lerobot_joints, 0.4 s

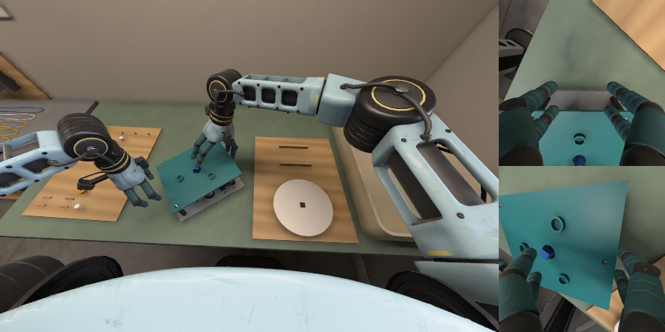R joints 95 -2 -101 68 -67 72 -58, 445 126 921, -16 25 -96, 54 -79 -29, 103, tips 19 -65 131, 19 54 135, -19 54 135, -19 -66 131. L joints 117 92 -123 138 -95 87 82, 322 312 904, 0 1 -100, 82 57 1, 63, tips 19 40 131, 19 -39 131, -19 -40 131, -19 40 131. Torso joints 664. Base. Camera 125 4 1351, 55 2 -84, 4 -100 0
{"right_j1.pos": 95.3, "right_j2.pos": -1.7, "right_j3.pos": -100.7, "right_j4.pos": 68.4, "right_j5.pos": -66.7, "right_j6.pos": 72.2, "right_j7.pos": -58.4, "right_grip.pos": 92, "right_thumb_x.pos": 18.6, "right_thumb_y.pos": -65.4, "right_thumb_z.pos": 130.8, "right_index_x.pos": 18.6, "right_index_y.pos": 54.1, "right_index_z.pos": 134.7, "right_middle_x.pos": -18.6, "right_middle_y.pos": 54.0, "right_middle_z.pos": 134.6, "right_ring_x.pos": -18.6, "right_ring_y.pos": -65.9, "right_ring_z.pos": 130.9, "left_j1.pos": 117.0, "left_j2.pos": 92.0, "left_j3.pos": -122.6, "left_j4.pos": 138.5, "left_j5.pos": -95.4, "left_j6.pos": 87.4, "left_j7.pos": 81.6, "left_grip.pos": 56, "left_thumb_x.pos": 18.7, "left_thumb_y.pos": 39.7, "left_thumb_z.pos": 131.1, "left_index_x.pos": 18.6, "left_index_y.pos": -39.3, "left_index_z.pos": 131.4, "left_middle_x.pos": -18.6, "left_middle_y.pos": -40.2, "left_middle_z.pos": 130.8, "left_ring_x.pos": -18.6, "left_ring_y.pos": 40.0, "left_ring_z.pos": 131.4, "t1.pos": 663.5, "forward.pos": 0.0, "left.pos": 0.0, "turn_left.pos": 0.0}

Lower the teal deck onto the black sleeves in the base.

{"right_j1.pos": 103.8, "right_j2.pos": 12.6, "right_j3.pos": -102.9, "right_j4.pos": 88.0, "right_j5.pos": -63.7, "right_j6.pos": 71.5, "right_j7.pos": -38.9, "right_grip.pos": 86, "right_thumb_x.pos": 18.6, "right_thumb_y.pos": -47.3, "right_thumb_z.pos": 131.2, "right_index_x.pos": 18.6, "right_index_y.pos": 63.7, "right_index_z.pos": 131.8, "right_middle_x.pos": -18.6, "right_middle_y.pos": 63.5, "right_middle_z.pos": 131.7, "right_ring_x.pos": -18.6, "right_ring_y.pos": -49.5, "right_ring_z.pos": 131.3, "left_j1.pos": 117.1, "left_j2.pos": 88.8, "left_j3.pos": -121.9, "left_j4.pos": 121.3, "left_j5.pos": -92.3, "left_j6.pos": 86.0, "left_j7.pos": 87.5, "left_grip.pos": 39, "left_thumb_x.pos": 18.7, "left_thumb_y.pos": 30.2, "left_thumb_z.pos": 131.2, "left_index_x.pos": 18.6, "left_index_y.pos": -31.8, "left_index_z.pos": 131.5, "left_middle_x.pos": -18.6, "left_middle_y.pos": -31.6, "left_middle_z.pos": 131.0, "left_ring_x.pos": -18.6, "left_ring_y.pos": 31.6, "left_ring_z.pos": 131.4, "t1.pos": 663.2, "forward.pos": -0.1, "left.pos": 0.1, "turn_left.pos": 0.0}
